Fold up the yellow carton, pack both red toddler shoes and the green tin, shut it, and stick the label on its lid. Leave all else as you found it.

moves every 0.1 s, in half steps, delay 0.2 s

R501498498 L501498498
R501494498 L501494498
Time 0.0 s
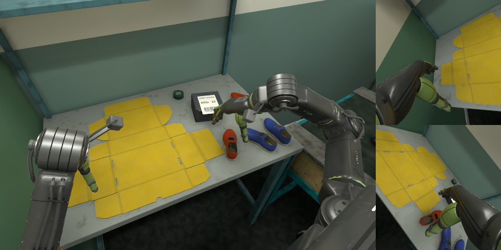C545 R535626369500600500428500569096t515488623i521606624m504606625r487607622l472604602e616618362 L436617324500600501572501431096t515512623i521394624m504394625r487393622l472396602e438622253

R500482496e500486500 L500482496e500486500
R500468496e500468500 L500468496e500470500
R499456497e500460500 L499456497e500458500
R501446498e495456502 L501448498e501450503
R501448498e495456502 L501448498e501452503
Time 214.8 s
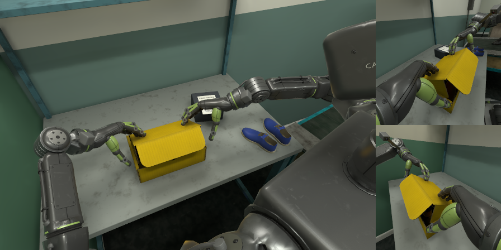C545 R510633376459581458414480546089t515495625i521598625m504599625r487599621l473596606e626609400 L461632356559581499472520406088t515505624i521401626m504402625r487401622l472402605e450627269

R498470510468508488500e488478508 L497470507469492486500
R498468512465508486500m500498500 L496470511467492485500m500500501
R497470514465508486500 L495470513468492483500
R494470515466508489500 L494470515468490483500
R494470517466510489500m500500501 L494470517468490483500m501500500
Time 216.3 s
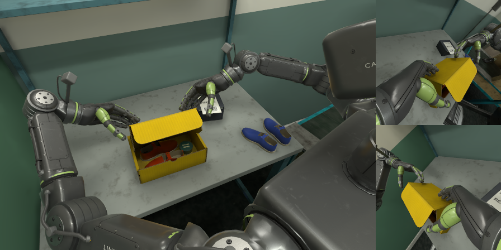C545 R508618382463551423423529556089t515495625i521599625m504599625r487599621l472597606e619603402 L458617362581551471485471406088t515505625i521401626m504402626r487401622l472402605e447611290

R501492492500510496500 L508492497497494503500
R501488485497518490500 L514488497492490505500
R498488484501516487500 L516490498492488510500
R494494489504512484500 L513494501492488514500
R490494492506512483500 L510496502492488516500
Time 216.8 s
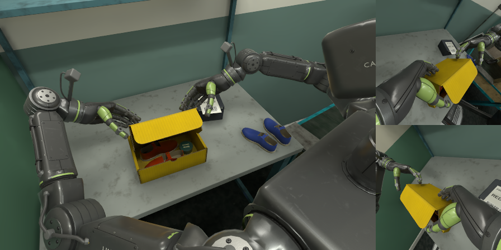C545 R508617381459552425429533562089t515495625i521599625m504599625r487599621l472597606e620601403 L460616362581552473490467406088t515505625i521401626m505402626r487401622l472402605e447612289

R490496492506512483500 L512496502494488517500
R492498493506510483500 L513496501494488517500
R492498493506510483500 L513496501494490517500
R492496493506510483500 L512496502494490515500
R491496495506510485500 L512498502494490515500e495488496
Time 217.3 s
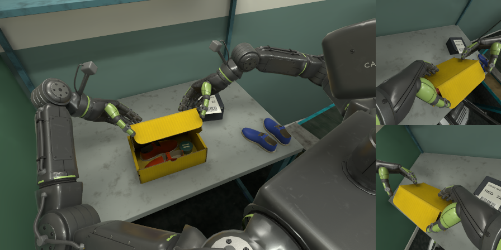C545 R505617379460562433442540571089t515495625i521599625m504599625r487599621l472597606e613595405 L462616363574563478507460409088t515505625i521401626m505402626r487401622l472402605e445611285

R495498496504506491500 L508498501496494509500
R501498498501502496500
R503498499
hold
R501498498502500501500t500505500i500494500m500494500r500494500l500494503 L503498499500498500500t500494500i500504500m499505500r500506500l500502501
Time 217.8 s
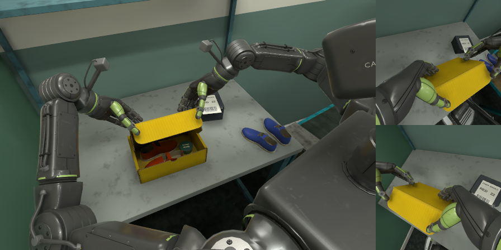C545 R503617379462568437451543576089t515495625i521599625m504599625r487599621l472597606e607591405 L464616364570568480515458410088t515505625i521401626m505402626r487401622l472402605e445609284

R501502498506504502500t500511500i500488500m500488500r500488500l500488503 L503502499506496502500t500488500i500510500m499511500r500512500l500507503
R500506496511506504500t500511500i500488500m500488500r500488500l500488502 L505504498511494504500i500510500m500511500r500512500l500508503
R500508494514504508500t500510500i500488500m500488500r500501500l500496500 L506506496515496506500t500490500i501509500m500511500r500512500l500509503
R503508493518500509500t500510500i500495500m500495500e506500500 L504508495519500507500t500503500i501509500m500510500r500505500l500508501
R505508493519498512500t500500499i500495500m500495500l500498499e509500499 L502510494521502506500i500509500m500505500r500499500l500507501
R504508495519498512500t500502500i500498500m500499500r500499500l500495500 L503510493522502504500t500493500i500500499m500501499r500501500l500505500
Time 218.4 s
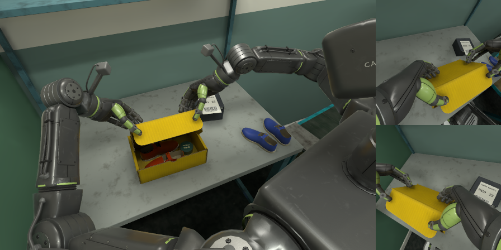C545 R503618379458571444452535580065t515506625i521585625m504586625r487589621l473583610e607591405 L464617364569571487519465408067t515495625i521412626m504414626r488413622l473410609e444611281

R504510495520500514500t500504500i500497500m500499500r500499500 L503508493525500503500t500490500i500497500m500499499
R507514494521500517500t500508500i500496500m500498500l500496500 L503512493526500504500t499489500i500498500m500501500r500501500l500502500
R507514492526498516500t499507500i500496500m500497500r500499500 L504514491530502505500t500492500i500501500m500502500r500501500l500502500
R507516488528498515500t499506500i500496500m500496500l500497500 L507516488531502508500t500493500i500503500m500503500l500503500
R507512488525498514500t499506500i500496500m500496500l500496500 L506514490528502506500t499494499i500503499m500504499l500504500
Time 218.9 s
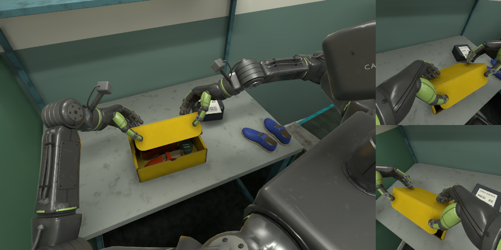C545 R503621378450575458448513584055t516511625i521579625m504582625r487593622l473580609e611594405 L464620363565576503519487403058t516491625i521416626m504419625r488415622l473418609e445618271

R505510491518498514500t500506499i500496499m500496499r500499500l500496500 L505510493522502504500t499494500i500504500m500504500r500501500
R504510495516498513500t500505499i500496499m500495499l500496500 L504510495520502503500t499494499i500504500m500504500l500503500
R504512495517500511500t500505500i500496500m500495500r500499500l500497500 L503510493520502503500t500494499i500503500m500504500l500503500
R505514491521498512500r500499500l500497500 L504514489524502505500t500494499i500503500m500504500r500501500l500504500
R506516490525498514500t499505500i500498500m500496500e507524494 L506516490527502508500t500494500i500503500m500505500l500504500
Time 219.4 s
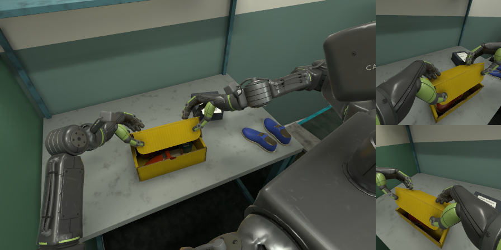C545 R504625376441576473446488583043t516517624i521573625m504577625r487592621l473574609e613600404 L465624361562576520517512402048t516485625i521421625m504423625r488417622l473422609e448625260

R505510493518500509500i500498500m500496500r500499500l500497500e503514497 L505510493519502505500i500503500
Rt499503500m500496500l500497500e501508498 Lt499494500i500503500m500505500r500501500l500503500
Rt499501500 L504500501500500500500t499494499i500503500m500506499l500503500
Rt499500500 Lt499495499
Ri500501500m500499500 Lt500497500i500501500
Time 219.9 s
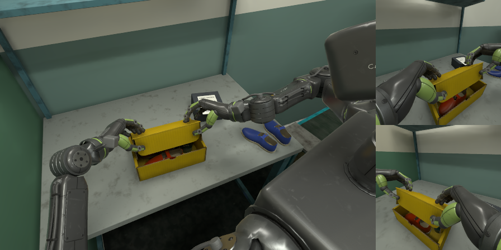C545 R505627375435574485447470579037t516520624i521569625m504574626r487591621l473570609e614605403 L465627359559574533515530406041t516481624i521426625m504425626r488417622l473427609e451629253

Rt499500500 L503500499t500498500i500499500
R503506497506500502500 L503506499506500502500t500499500i500498500m500504499
R503520493519502505500 L505520498517502511500
R504530491528506504500t500500499 L508532495526504516500
R502528488526504504500 L507530492522502515500t500498500
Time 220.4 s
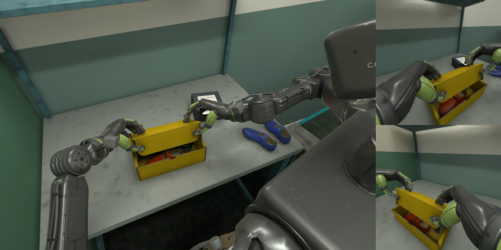C545 R505628375434574486447468579038t516518625i521570625m504573626r487590621l473569609e614606402 L466627359558574534515532406041t516482625i521427625m504427626r488418622l473430609e452630252

R502522488523502502500 L507526492516500513500t499498500m500502500
R504520491519502501500t500501500 L507524492514498514500i500499500
R503518493515502501500 L507522494511498511500
R501510496i500501500 L503512497
R500502500502500501500e495496502 L502506501502500501500
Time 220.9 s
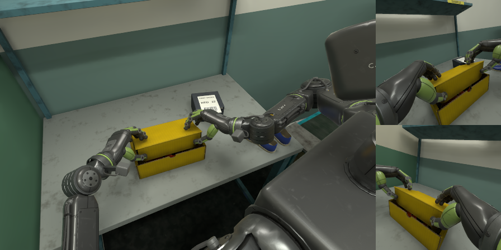C545 R506635373433574505451450571040t515517624i521570625m504573626r487590621l473569609e610615400 L467634358548573548508550414044t516485625i521426625m504427625r488418622l473430609e458636245

hold
hold
R501502498494506489500t500501500 L506502502485496505500t499497500m500503500
R499504497490512477500m500500499 L509502504475490510500t499502500i500495500m500497500r500497500l499493501
R500500496485510477500t500498500i500502500m500502500r500502500l500502500 L507500503472490506500t500507500i500489500m500489500r500494500l500486501
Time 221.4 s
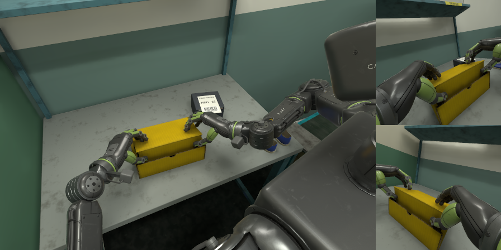C545 R505636373432573508451447569041t515516624i521571625m504573626r487590621l473569609e609615400 L467636358547573550508553416045t516485625i521425625m504426626r488418622l473430609e460638244

R502496494481506482500t500496500i500504500m500503500r500504500l500504500 L506496500473494503500t500509499i500487500m500487500r500493500l500480499
R503498493481506482500t500493500i500511500m500509500r500508500l500512500 L506498496474494501500t500508499m500487499r500495500
R504504491481506482500t500489500i500516500m500516499r500512500l500518500 L507500492476494501500t500505500m500493500
R504508491486504486500t500492500m500516499r500506500 L505504491480496501500m500497500
R503510493488502491500m499512499r500499500e493494502 L505508493487498499500
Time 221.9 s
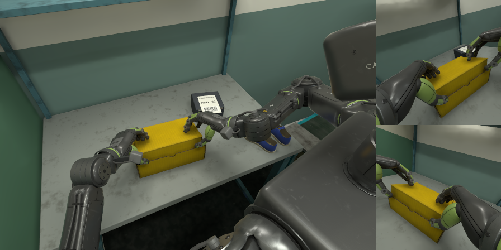C545 R506637371447585501449467580051t515512624i521576625m504579626r487595622l473574609e601612401 L468637357540585534512532406067t515494624i521412625m504413626r488411622l473410609e453631247

R502510494491500496500m500503500r500493500 L505512493490500498500t500499500m500501500
R503510497492500499500i500501500m500497500r500491500l501501500 L504514495493500497500
R503510497493500495500m500495500r500492500 L503512497492500499500r499504500
R501510498495500492500m500496500r500493500l500502500 L503512497489500502500r499505500
R501510498495500492500r500495500l499502499 L503512499488500504500
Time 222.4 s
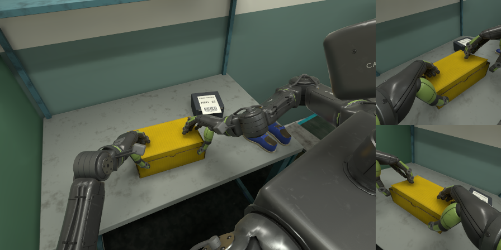C545 R506640369454588493449480584073t515504624i521589625m504594625r487596622l473589609e599612401 L469639356540588524514520403070t515496625i521411625m504410626r488407621l473409608e452629249

R500510500492500493500 L504512501489500502500r499504501
Rr500499500 Lr499504501
R501508498497500497500m500499500
R501508498
Rr499498501
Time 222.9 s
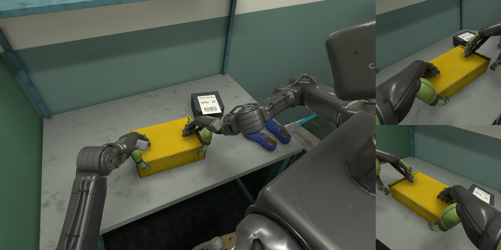C545 R506642369459591488448488585071t515504624i521589625m504590625r488590621l473588609e598612401 L469641355538591518514513402069t515495625i521411625m504411626r488409621l473409608e451628252

R500502500 L503504499
R501482503 L502482501r499505501
R502460507500500500500r498498501 L502458505497502497500
R511456515509500504500r499500500 L500450523504510500500r500501500
R522468521519502505500r500501500e514476508 L497460542510518502500r500497500
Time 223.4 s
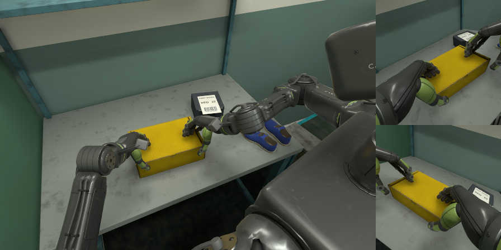C545 R506641369460591488448488585070t515504624i521589625m504589625r488589622l473588610e597611401 L469640355538591517514512402069t515495625i521411625m504411626r487412622l473409608e450628253

R530484527528504506500e521484506 L497470559514526503500
R533494530534504507500 L494476571516528502500
R535498533534504507500 L492478572518530503500
R535498533534504507500 L492478572518530505500
R533498530534502507500 L492478572518530505500
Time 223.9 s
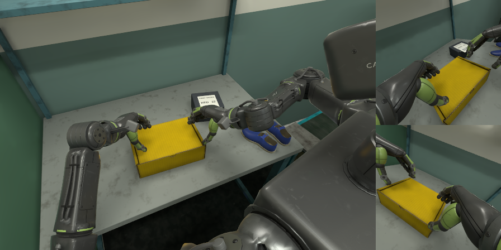C545 R512634376457590507451469582070t515504624i521589625m504589625r487589622l473588610e602606403 L467631368540590518496521402069t515495625i521411625m504411626r487411622l473409608e449627268

R533500530535502509500 L492480565518528503500
R535500531535504509500e537502497 L495488541512516502500
R535498531534504507500
R533496532534504507500 L501498498
R531500531534504507500
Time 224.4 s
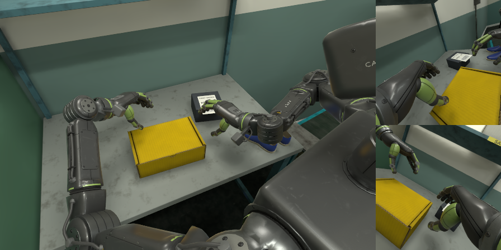C545 R521634386452579537456442568070t515504624i521589625m504589625r487589622l473588610e612608402 L465626386543588520471534411069t515495625i521411625m504411626r487411622l473409608e452623289

R528510532533504509500 L501498498500500500500
R525520531529504507500e531510493
R516538525518502505500e517510494
R505552519507500503500
R500536511
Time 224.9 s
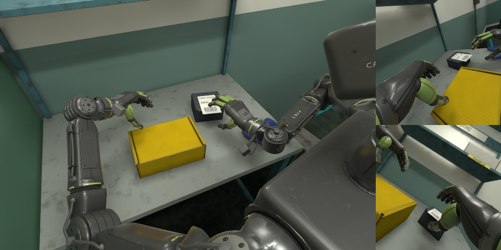C545 R529635396449561561462421548070t515504624i521589625m504589625r487589622l473588610e622610400 L465626386542588520471534411069t515495625i521411625m504411626r487411622l473409608e452623289

hold
R501498498
hold
R502500501t500506500i500493500m500494500r500494500l499498500
R499506515t500512500i500487500m500488500r500488500l499491500
R496512526500498500500t500512500i500488500m500488500r500488500
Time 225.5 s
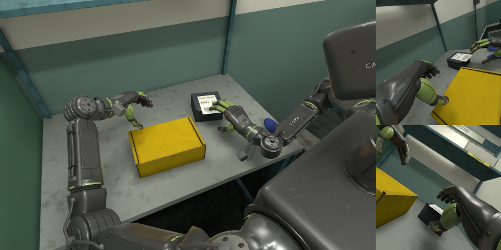C545 R530643399448558563463419545070t515504624i521589625m504589625r487589622l473588610e624612399 L465626386542588520471534411069t515495625i521411625m504411626r487411622l473409608e452623289

R495512530500496500500t500511500i500488500m500488500r500488500
R495508530t500510500i500488500m500488500r500488500l500494499
R496502528t500510500i500490500m500489500r500492500l500491499
R496498526t500509500i500495500m500495500r500494500l500490500e500486504
R496498526t500503500i500498500m500497500r500497500l500495500
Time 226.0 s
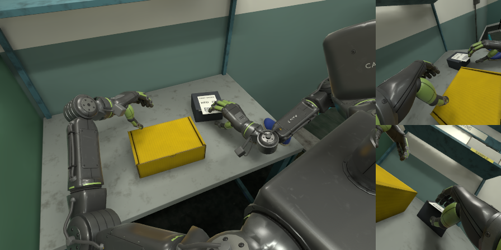C545 R528646406447559561462419545038t515519624i521572625m504572625r487572622l472578610e626611399 L465626386542588520471534411069t515495625i521411625m504411626r487411622l473409608e452623289

R496498522t500504500i500499500l500497500
R499498513t501505499i500496499m500498500
R501498503t500501500i500499500m500501500
Rt500501500m500500501
Rt500499500m500500501
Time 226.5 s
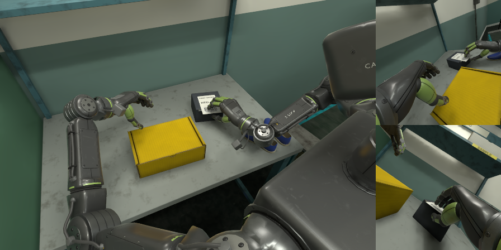C545 R527646412447559562462419545022t515528624i521565625m504566625r487566622l472568609e627608399 L465626386543588520471534411069t515495625i521411625m504411626r487411622l473409608e452623289

Rt500504500i500496500m500495500r500494500l500495500
Ri500495500m500494499
Rt500504500i500495500m500494499r500494500l500495500
Rt500504500i500495500m500495500r500494500l500495500
Rt500504500i500495500m500495500r500494500l500495500
Rt500504500i500495500m500495500r500494500l501495500
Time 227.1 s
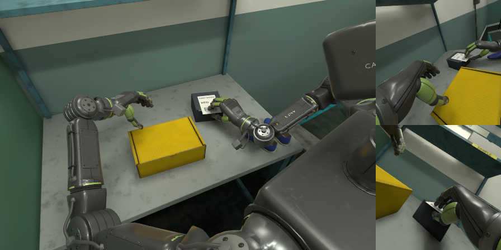C545 R527646412447559562462419545013t515532624i521560625m504560625r487560622l472563609e627608399 L465626386542588520471534411069t515495625i521411625m504411626r487411622l473409608e452623289

Rt500504500i500495500m500495500r500494499l501495500
Rt500504500i500494500m500500499l500495500
Rt500505500i500499500l500496500
Rt500504499i500497499m500498499r501499500l500495500
Rt501509497i499495498m500496500r501498499
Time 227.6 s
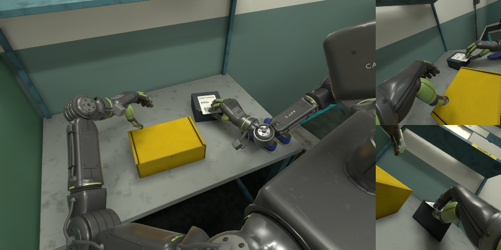C545 R528646412447558562462419545005t515535625i521555626m504556626r487553622l473555609e627608399 L465626386542588520471534411069t515495625i521411625m504411626r487411622l473409608e452623289

Ri499494498
hold
Rm500497499
Ri500493497
Rt501508497
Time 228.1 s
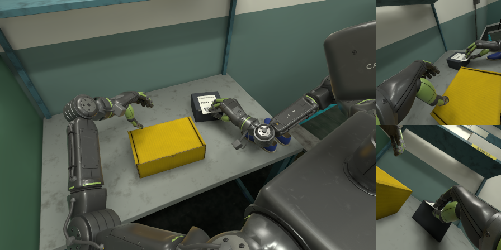C545 R528645412447558562462419544002t515538624i521554626m504555625r488552621l472550609e627608399 L465626386542588520471534411069t515495625i521411625m504411626r487411622l473409608e452623289

Rt501510497i499493497m500496498
R500500500t501511496i499492497 L499498502t500507500i500494500m500494500r501493500l500495498
R500494500 L492498521t500510500i500490500m500490500r501489500l499492496
R499484502t501512496i500491496m501495498 L484498537t500509500i500491500
R499478504 L489496528
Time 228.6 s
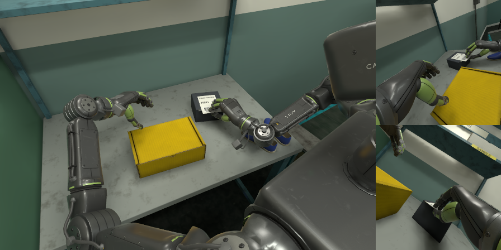C545 R527645412447558562462419544001t515539624i521554626m504554625r488551621l472550609e627608399 L465626386543588520471534411072t515497625i521410625m504410626r487409622l473408608e452623289

R498474506i499490496
R498472506
R499470504
R500468504
R500468506e503480503
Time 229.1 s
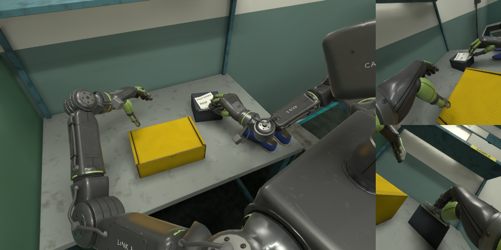C545 R527640414447559562462419545000t515541623i521552625m505553625r488551621l472550609e628606400 L463626392543588520471534411090t515506625i521401625m504401626r488400622l473404606e454621295

R499466508e502474505
R500460506
R500456500
R499452497
R495452492t502508497m500496498
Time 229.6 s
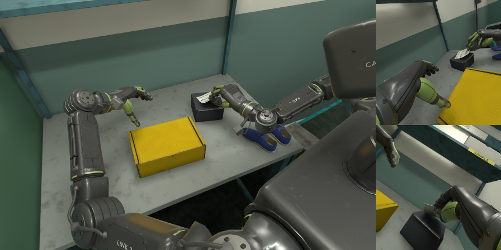C545 R527631416447559561462419545000t515541623i521552625m505553625r488551621l472550609e630600400 L463626391542588520471534411090t515506625i521401625m504401626r488400622l473404606e454621295

R488458482
R468472462501498498500e456498513
R450488446501496498500e427504517
R441494436e410510517
R441496436502498501500e407518509 L499498497
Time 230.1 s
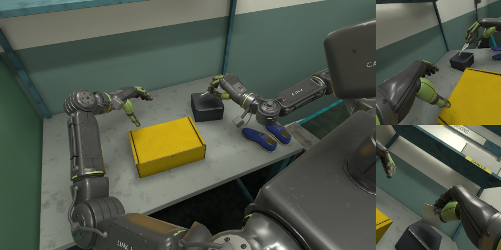C545 R523621412447559561461419545000t515541623i521552625m504552625r488551621l472550609e626597402 L463626391542588520471534411090t515506625i521401625m504401626r488400622l473404606e454621294

R442496435502496501500e408522501
R444494435500496500500e410520495
R443494437e407518490
R443496437500496500500e410512484
R443496437e412512479
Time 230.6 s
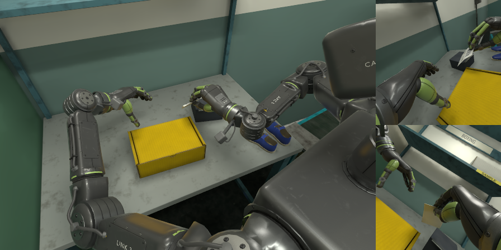C545 R506620395445559560460419543000t515541623i521552625m504552625r488551621l472550609e601602404 L463626391542588520471534411090t515506625i521401625m504401626r488400622l473404606e454621294

R445494438500496500500e415512471
R444494435e418512468
R448494439499496502500m500495497e427508467 L503498499
R469496462
R492498488
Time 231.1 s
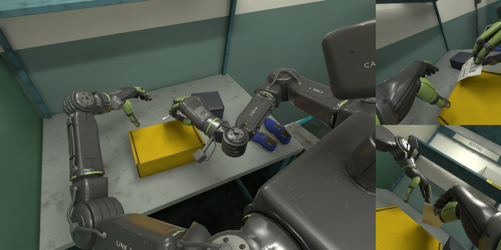C545 R490619378444559558459419542000t515541623i521552625m504552625r488551621l472550609e577605397 L463626391542588520471534411090t515506625i521401625m504401626r488400622l473404606e454620294

hold
hold
hold
hold
hold
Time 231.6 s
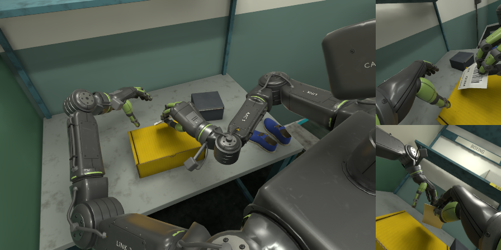C545 R485619374443559557459419542000t515541623i521552625m504552624r488551621l472550609e571606395 L463626391542588520471534411090t515506625i521401625m504401626r488400622l473404606e454621294

R504496501
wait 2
R503498499
hold
R503504497t502507498
R503516497
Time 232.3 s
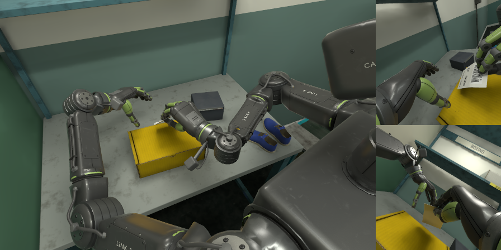C545 R485619374443559557458419542000t515541623i521552625m504552624r488551621l472550609e571606395 L463626391543588520471534411090t515506625i521401625m504401626r488400622l473404606e454621294

R505524498
R506524496
R504524495
R504524495
R505524493
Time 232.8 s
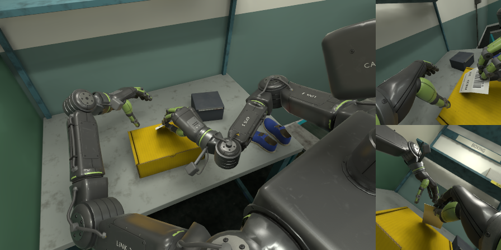C545 R486624373443559557459419542000t515541623i521552625m504552624r488551621l472550609e572609394 L462626391543588520471534411090t515506625i521401625m504401626r488400622l473404606e454621294

R506522490
R507522488e500526489 L514502503
R508520486e502530488 L533510509
R508522486e505532487 L548518514
R507520488e505530487 L552518516
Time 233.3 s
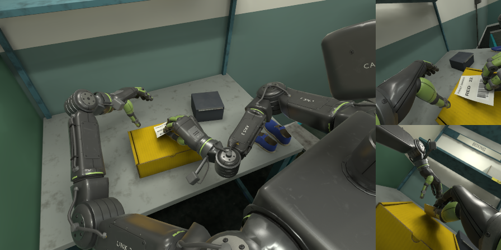C545 R487631371443559557458419542000t515541623i521552625m504552624r488551621l472550609e572614392 L464627392542588520471535411090t515506625i521401625m504401626r488400622l473404606e454621295

R507522488e507532488 L550518515
R507522488e508532486 L544520513
R506516490e506522490 L533520509
L518524503
L506526500
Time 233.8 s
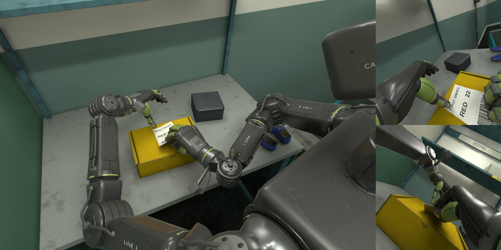C545 R488638367443559557458419542000t515541623i521552625m504552624r488551621l472550609e573623389 L477632396543588520471534411090t515506625i521401625m504401626r488400622l473404606e458626296

L502522501
L503514499
L503514499
L504508500
L504494500
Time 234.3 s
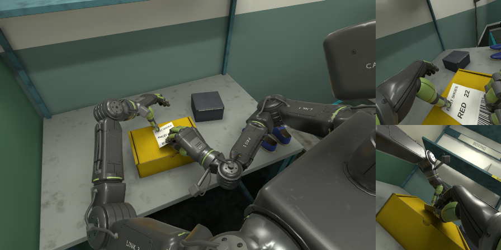C545 R488638367443559557458419542000t515541623i521552625m504552624r488551621l472550609e574624388 L478637396542588520471534411089t516505625i521401625m504401626r488400622l473404606e459628296

L519484490t498501499
R502500501e506512496 L542480475
R502500501e509518493 L543494472
R502500501e509516493 L524510483
Re507512494 L508518497
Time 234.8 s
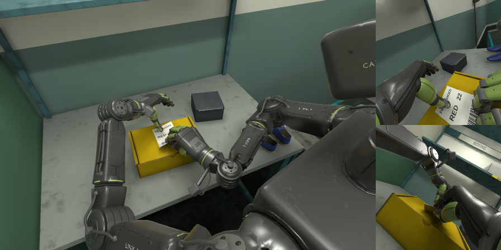C545 R488639367443559557458419542000t515541623i521552625m504552624r488551621l472550609e574625388 L483635393542588520471534411090t515506624i521401625m504401626r488400622l473404606e459629294

L501522503
L502520501t500499501
L503520499
hold
Rt500510497m500499500 Lt497501500
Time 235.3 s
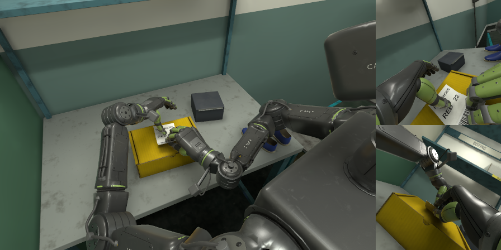C545 R488639367443559557458419542000t516540624i521553625m504549622r488551621l472550609e576627387 L484637392542588520471534411089t517505625i521401625m504401626r488400622l473404606e459631292

hold
Lt495502499
hold
R499498502 Lt494503498
hold
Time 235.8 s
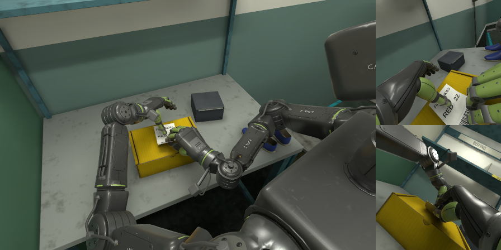C545 R488639367443559557458419542000t516540624i521553625m504549623r488551621l472550609e576627387 L484637392542589520471533410088t518504625i521401625m504401626r488400622l473404606e459631292

Lt494503498
Lt494503499
Lt493503499
Rt500507498i499492497m500500499
Rt500502499i500497499m500500499 Lt493503499
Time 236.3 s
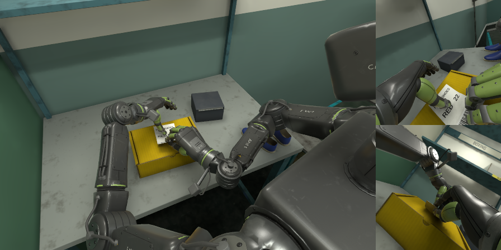C545 R488639368443559557458419542000t516540624i521553625m504549623r488551621l472550609e576627387 L484637392542589519471533410089t517505624i521401625m504401626r488400622l473404606e459631292

Rt500499500i500501500m500501500r500501500l500501500 Lt493503499
Rt500497500i500503500m500503501r500504500l500504500
Rt500495500i500505500m500506501r500506500l500505500 Lt492503499
Rt499491500i500509500m500510502r500509500l500512500
Rt499491500i500507500m500509502r500508501l500508500
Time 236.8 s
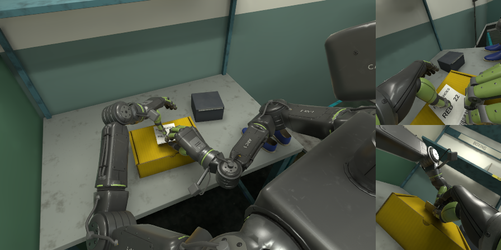C545 R488639368443559557458419542000t516538624i521555625m504551623r488553621l473552609e576627387 L484637392542589519471533410089t516505625i521401625m504401626r488400622l473404606e459631292

Rt498492500i500504500m500507502l500507500 Lt491504498
Rl500505500
Rt497497500r500501500
Rm500501500l500502500 Lt491504498
Rt496499500 Lt490504498
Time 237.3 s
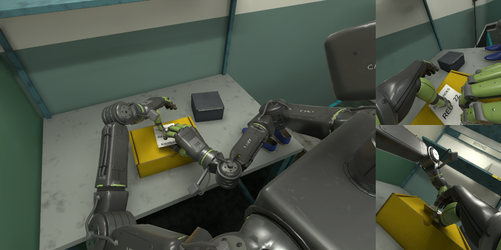C545 R488639368443559557458419542019t517528624i521562625m504561625r488562622l472564609e576627387 L484637392542588519472533410089t516505625i521401625m504401626r488400622l472403606e459631292

Rt496500500
R503500499
R505500493t496501500
R509498488e504516489 L503520499
R508498484t497502500e506524485 Lt490504498
